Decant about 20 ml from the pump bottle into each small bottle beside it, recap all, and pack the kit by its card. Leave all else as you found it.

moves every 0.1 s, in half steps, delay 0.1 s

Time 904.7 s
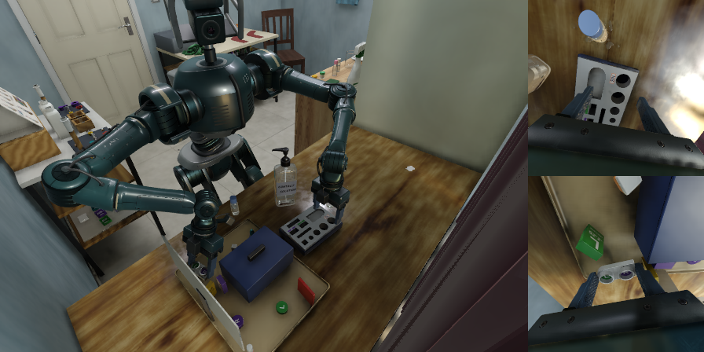C541 R444670355481594472582500443065e385592360 L543667402501600499567499426077e562599474

R523406507500496500500 L574430592500470500500
R556436504500476500500 L574430592502470501500
R597470505499452502500 L576432593501470503500
R620492505499440502500 L576434591501470503500e521462602
R621500508500440500500e599484482 L575434591502470501500
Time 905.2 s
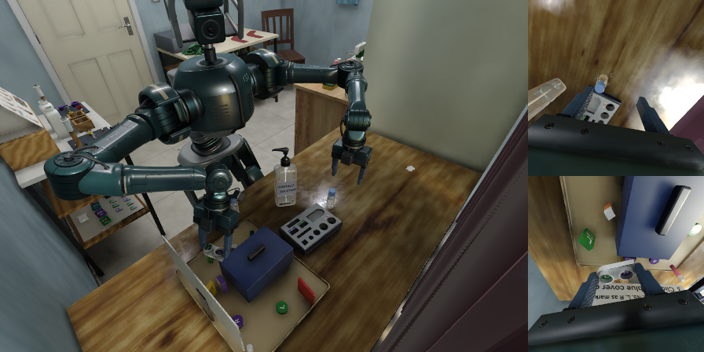C541 R465656357490594467596500473065e398586357 L565648428500600499586500449077e572590501

R621502508501440498500e596486490 L573430590503472499500
R623502508501440498500e594490495 L573432590500472500500
R625502509500440500500e590496500 L567440581500474500500
R623500508500440500500e586500505 L556450566500478500500
R620500510501440498500e580504509 L533470538502488501500
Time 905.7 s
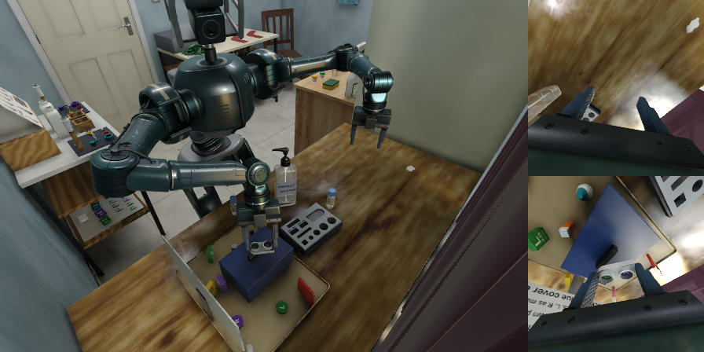C541 R494656360507594466598501521065e422583356 L581633447500600499595499469077e572584522

R622502510501440498500e579506513
R622502510501440498500e579508517
R622504510501442498500e576510520
R610520510500446500500
R591542507500452500500 L500500500
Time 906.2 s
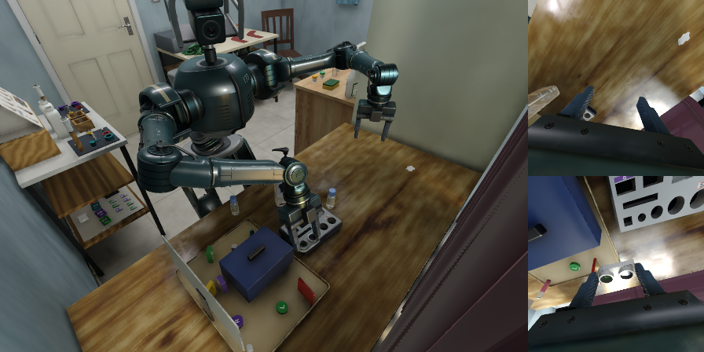C541 R528659363523594476571501571065e442586360 L582631449500600500595500470077e572583523

R558572505501470498500
R525588501499488497500
R504592500
R499580497
R496562499
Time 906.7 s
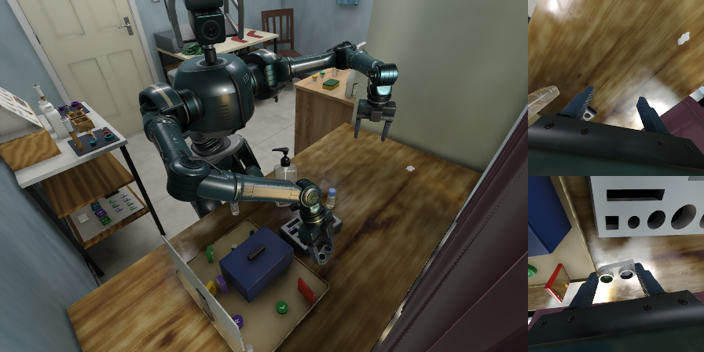C541 R533678364526594478564500577065e450598364 L582632449500600500595500470077e572583523

R498544499
R500522500
R500508500500500500511
R498500499
hold
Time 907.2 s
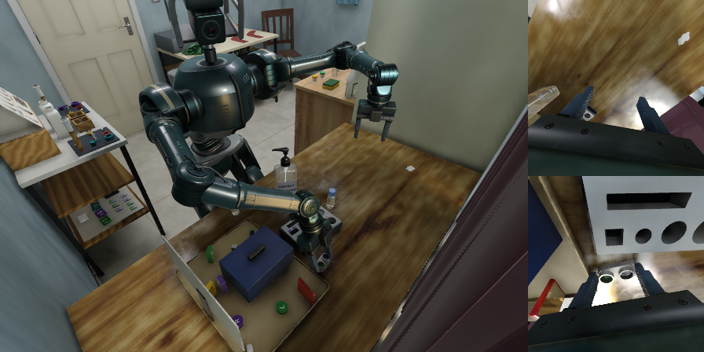C541 R533684364526594478564500577074e451601365 L582632449500600500595500470077e572583523

hold
R500494500
R500470500
R501440498
R498418495
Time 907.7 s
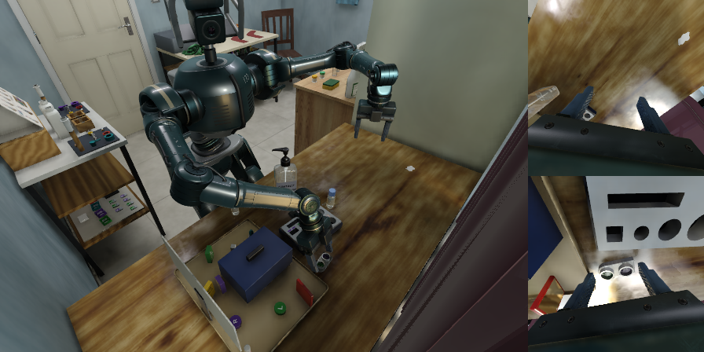C541 R533678364527594478564500577076e450598364 L582632449500600500595500470077e572583523

R488416487502506501495
R464440460508536507500
R435472435517568513494
R421492421522584515500
R415498414524588511495
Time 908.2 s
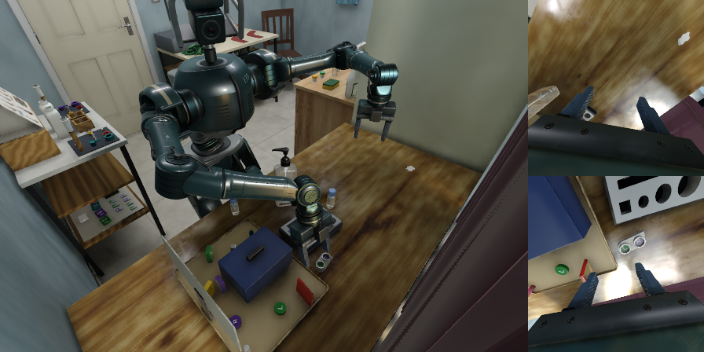C541 R521665352511597480589499546067e443592360 L582632449500600500595500470077e572584523

R415500414525588507500
R416504417525586503497
R429520428522576500500
R447540443518562498500e476522495
R470560467509536499500
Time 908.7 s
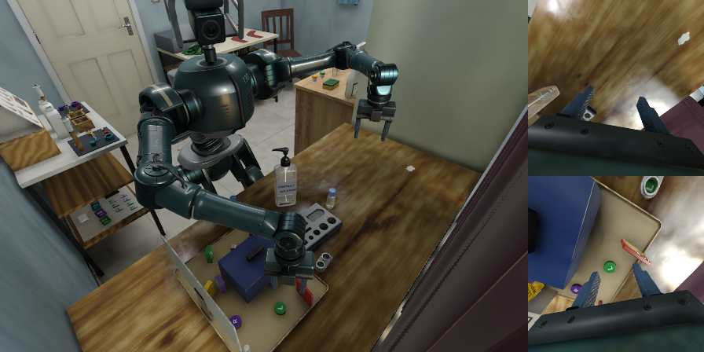C541 R502669332500600499597499476059e434596357 L582632449500600500595500470077e572584523

R487566484
R498546499500500500500
R500518500
hold
hold
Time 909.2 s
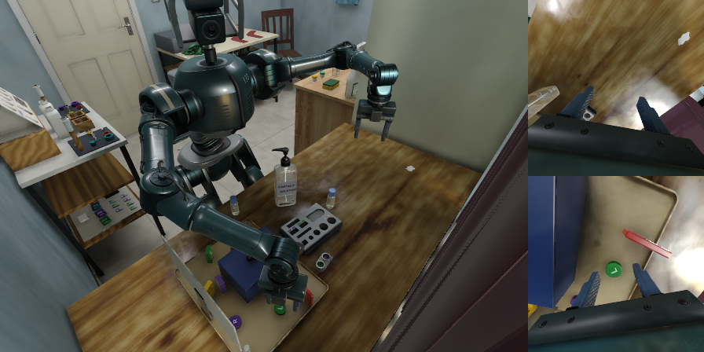C541 R501678330500600500596500471059e435600358 L582632449500600500595500470077e572583523

R496512500
R489524500
R489528500
R496522499
R498512499
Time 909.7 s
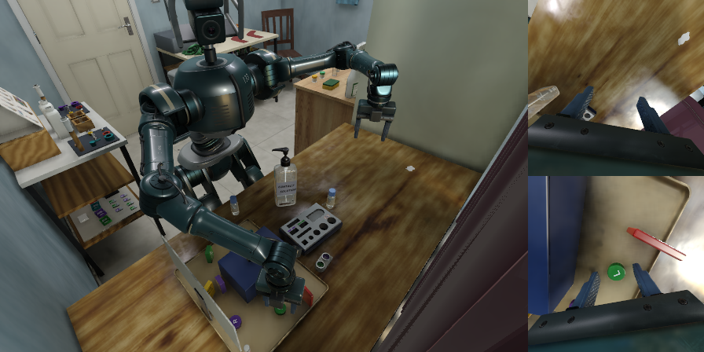C541 R499683330500600500596500471059e434603358 L582632449500600500595500470077e572584523

hold
hold
R501500498500500500469
hold
hold
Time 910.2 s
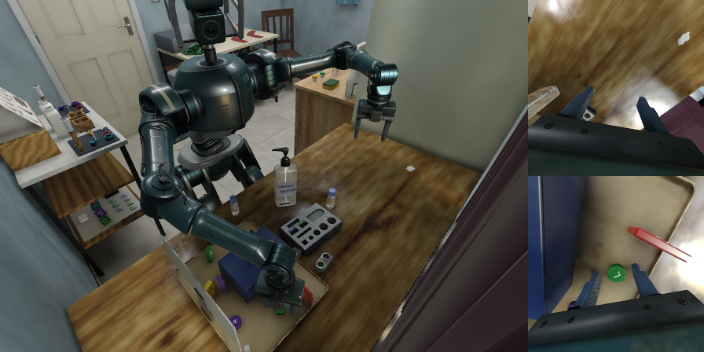C541 R499683330500600500596500471045e434603358 L582632449500600500595500470077e572584523

hold
hold
hold
hold
R500500500500500500496
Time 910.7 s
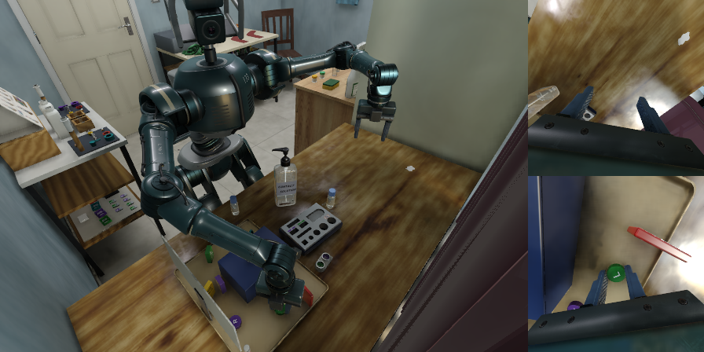C541 R499683330500600500596500471031e434603358 L582632449500600500595500470077e572584523

hold
hold
hold
hold
R500468500
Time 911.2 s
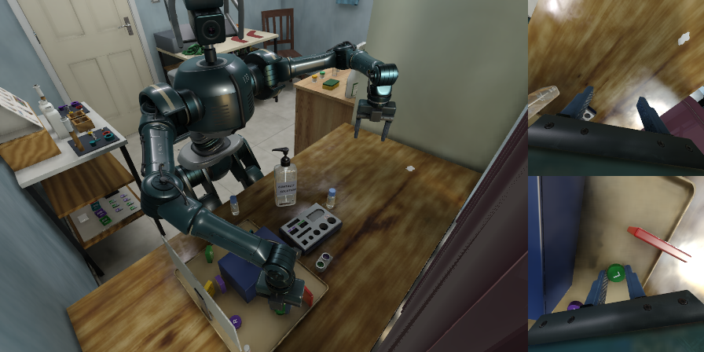C541 R499683330500600500596500471031e434603358 L582632449500600500595500470077e572584523

R502436501
R505412504
R512414513500498500500
R544438536500488500500
R577470562499478502500
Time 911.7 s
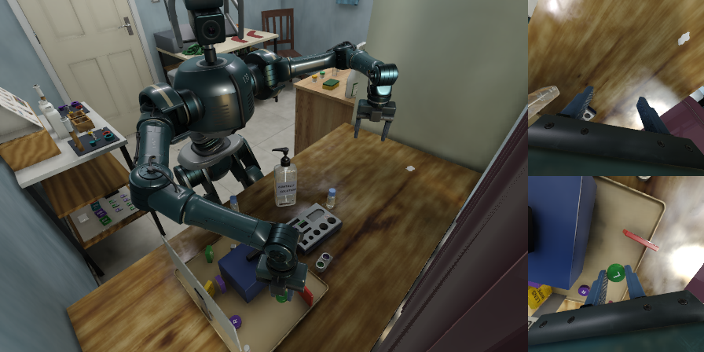C541 R505665335501600500597499476031e433594357 L582631449500600500595500470077e572584523

R597492578499472502500
R600498579500472500500
R595512577501472498500e586508539
R585526569500474500500e581512546
R558546546500484500500
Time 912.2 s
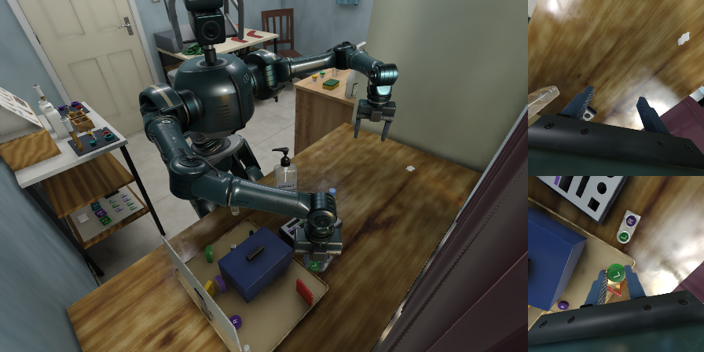C541 R527667353500600500600500499031e455596366 L582632449500600500595500470077e572584523

R526560521
R505548504
R500518500
R500500500
hold
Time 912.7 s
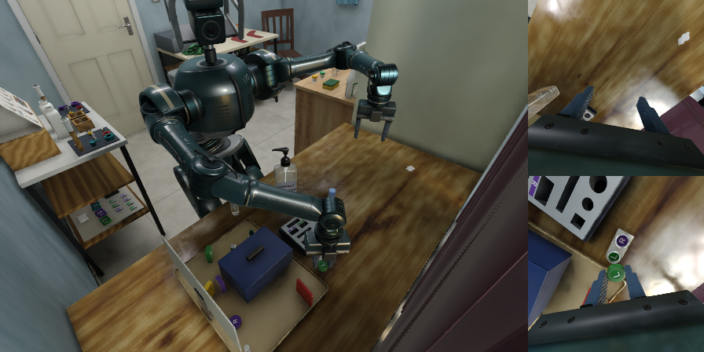C541 R531675356500600500600500501031e459601370 L582632449500600500595500470077e572584523

R500500500
R501500509
R499504519
R500512523
R500522522
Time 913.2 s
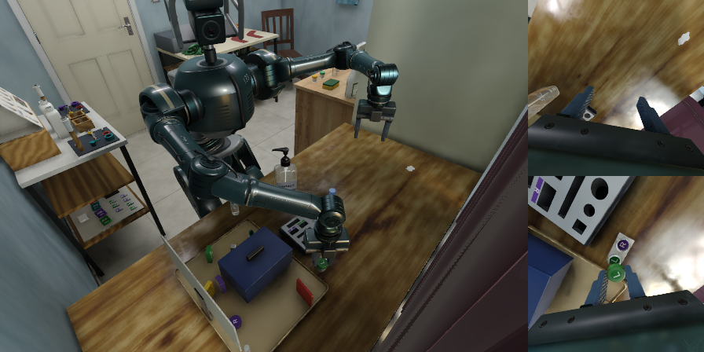C541 R531676359500600500600500501031e459601369 L582632449500600500595500470077e572584523

R501520515500498500500
R500512506
R500506500
R498506499
R500506500
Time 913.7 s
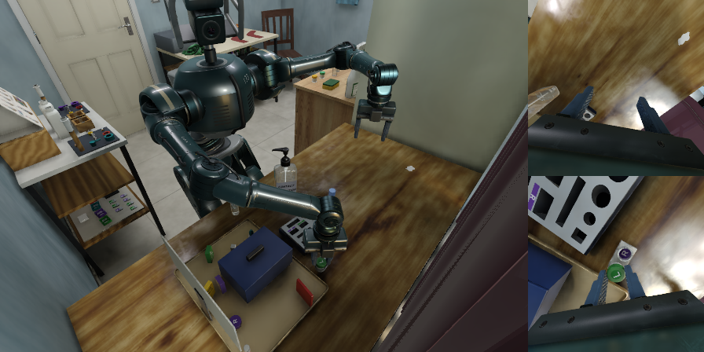C541 R531679361500600500600500502031e459602370 L582632449500600500595500470077e572584523

R500506500
R500506500
R500506500
R500506500
R500506500
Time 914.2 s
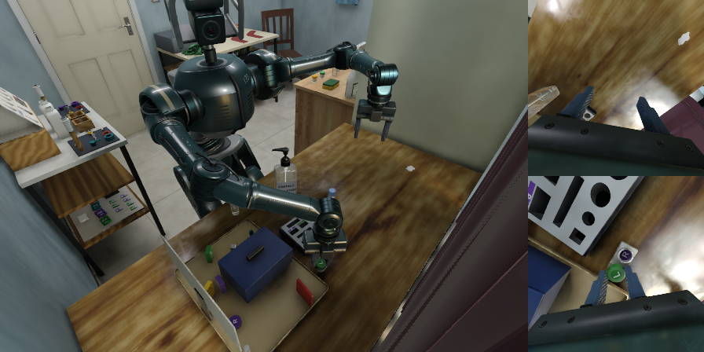C541 R531681361500600500600500502031e459603370 L582632449500600500595500470077e572584523

hold
R500504500
R500504500
hold
hold
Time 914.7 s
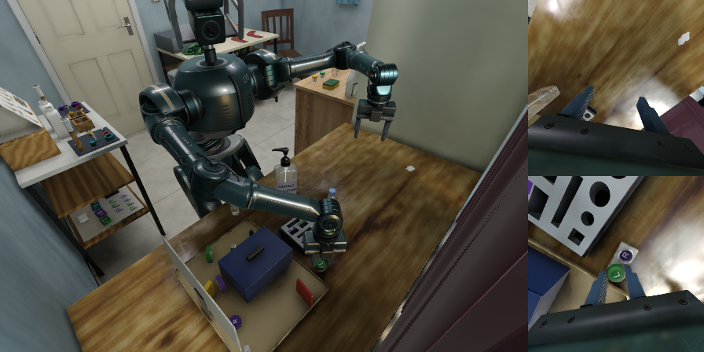C541 R531681361500600500600500502031e460604370 L582632449500600500595500470077e572584523

R500504500500500500511
hold
hold
hold
R498490499
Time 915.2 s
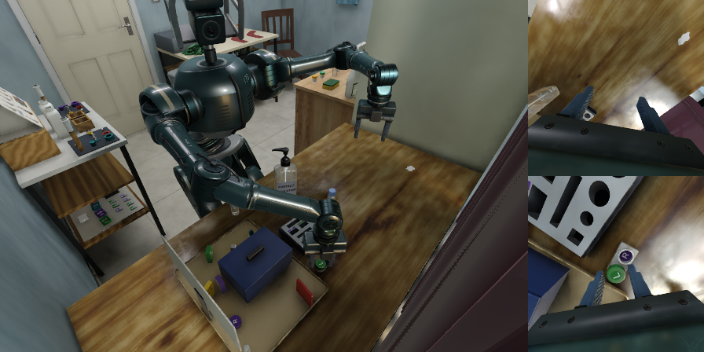C541 R531682361500600500600500502042e460604370 L582632449500600500595500470077e572584523

R498476499
R501472498500478500488
R502484501500436500500
R500496500502404501476
R500500500501390503500
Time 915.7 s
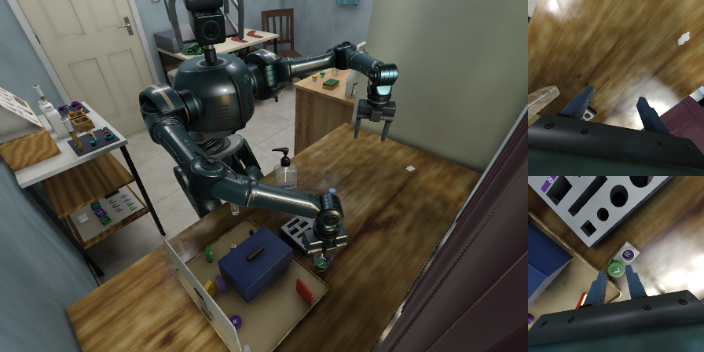C541 R531678361500600500592500540024e458602369 L582632449500600500595500470077e572584523

R500500500501394503485
R500500500500402500500
R500504500500428500500
R500508500500466500500
R500510500
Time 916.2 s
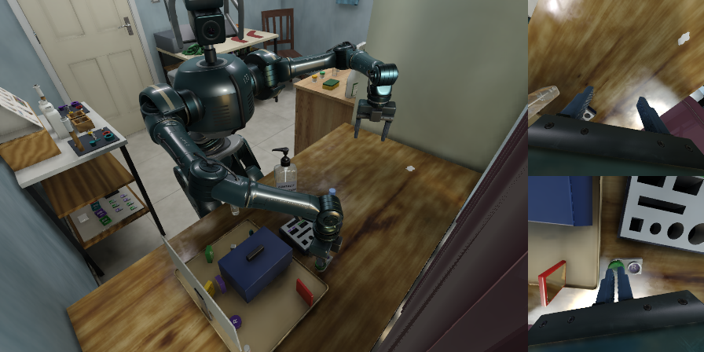C541 R530678361500600500544500590008e459603369 L582632449500600500595500470077e572584523

hold
R500502500500500500500
hold
hold
R500502500
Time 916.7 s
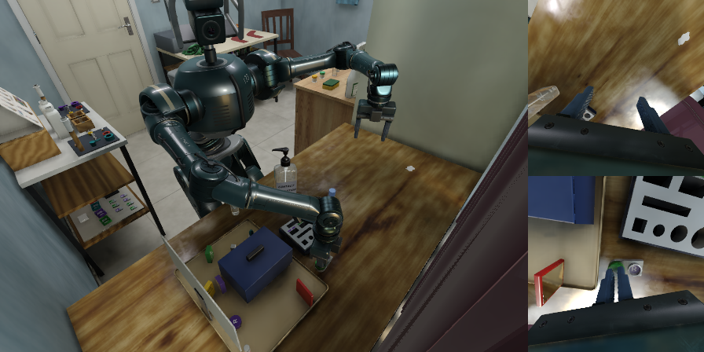C541 R531679361500600500543500590008e459603370 L582632449500600500595500470077e572584523

R500508500
R499514502
R499516502
R499520502
R497524501
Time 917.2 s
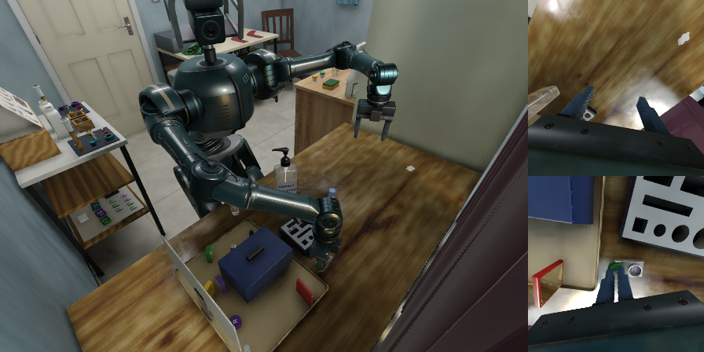C541 R531680360501600500544500590008e459604370 L582631449500600500595500470077e572584523

R497528501499520502500
R497528501500558500500
R497530501500588500500
R497530501502598501500
R498530499500600500500
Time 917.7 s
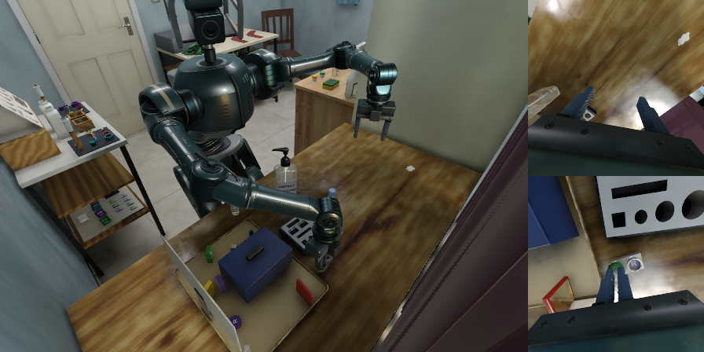C541 R531680361501600500583500556008e459604370 L582631449500600500595500470077e572584523

R498530499500600500500
R498530499500600500500
R498530499500600500500
R498530499500600500500
R498530499500602500500
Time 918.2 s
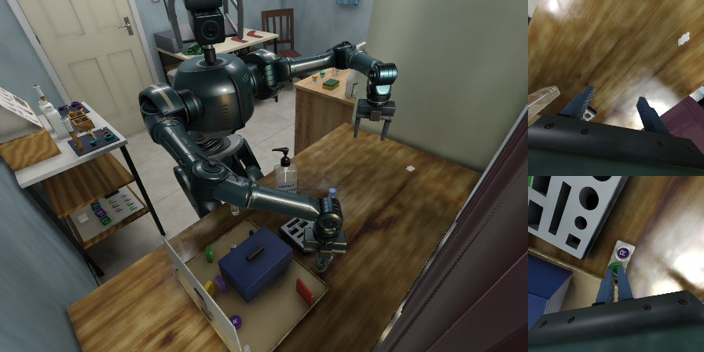C541 R531680361500600500593500462008e459604370 L582631449500600500595500470077e572584523

R498530499498600499500
R498530499498600499500
R498530499500600500500
R498530499500600500500
R498530499500600500500
